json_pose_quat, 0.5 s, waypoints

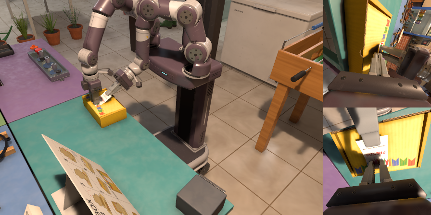R 473 -52 73, 2 0 -100, 3 100 0, 18. L 401 -47 86, 87 -3 -50, 50 -2 87, 0. Base. Camera 813 880 765, -49 -62 -61, -79 61 2
{"right": {"position": [0.473, -0.052, 0.073], "rotation": [0.009, 0.014, 1.000, 0.000], "gripper": 0.018}, "left": {"position": [0.401, -0.047, 0.086], "rotation": [0.360, 0.624, 0.601, 0.348], "gripper": 0.000}, "base": [0.000, 0.000, 0.000]}

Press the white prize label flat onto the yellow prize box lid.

{"right": {"position": [0.473, -0.053, 0.067], "rotation": [0.006, 0.015, 1.000, -0.001]}, "left": {"position": [0.392, -0.047, 0.090], "rotation": [0.341, 0.632, 0.610, 0.334], "gripper": 0.015}}
